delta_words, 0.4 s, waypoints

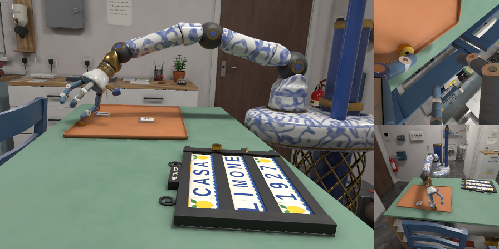R -361 185 929, -52 70 -50, -50 -72 -48, 75, tips 0 -46 147, 39 23 146, -39 22 147. Base. Camera 259, 1 24 97, 100 -4 0

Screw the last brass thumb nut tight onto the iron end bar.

R right 2 down 14 away 1t500500500i500499500m500500500 B500500500
